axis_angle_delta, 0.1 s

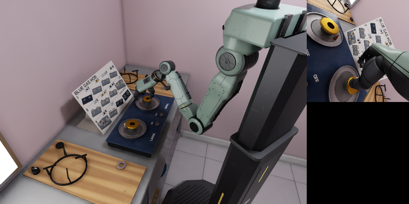R 535 135 144, 29 -11 -95, 37 93 1, 43, tips 19 13 148, 19 99 150, 8 52 90, -14 48 80. Base. Camera -322 630 865, 66 -44 -61, -54 -84 1

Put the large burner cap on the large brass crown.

position: 3.0 -3.5 -0.4; rotation: 0.05 0.16 -0.99 8.6; gripper: 4.3; thumb: 0.0 0.0 0.0; index: 0.0 0.0 0.0; middle: 0.0 0.0 0.0; ring: 0.0 0.0 0.0
base: 0.0 0.0 0.0
